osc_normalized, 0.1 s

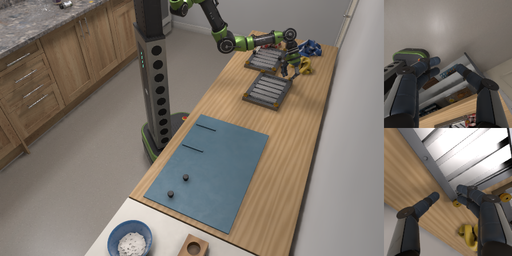R 560 -494 952, 0 0 -100, -15 99 0, 33, tips 0 -25 146, 12 24 146, -12 25 146. L 541 475 998, 0 -1 -100, 100 -4 0, 30, tips 0 24 145, 12 -23 146, -12 -23 147. Base. Camera -544 -1564 1904, 30 66 -69, 91 -41 0

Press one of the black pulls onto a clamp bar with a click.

[-0.135, -0.071, 0.011, 0.000, -0.003, -0.088, 0.48, 0.000, 0.000, 0.000, 0.000, 0.000, 0.000, 0.000, 0.000, 0.000, 0.000, 0.000, 0.000, 0.000, 0.000, 0.000, 0.53, 0.000, 0.000, 0.000, 0.000, 0.000, 0.000, 0.000, 0.000, 0.000, 0.000, 0.000, 0.000]
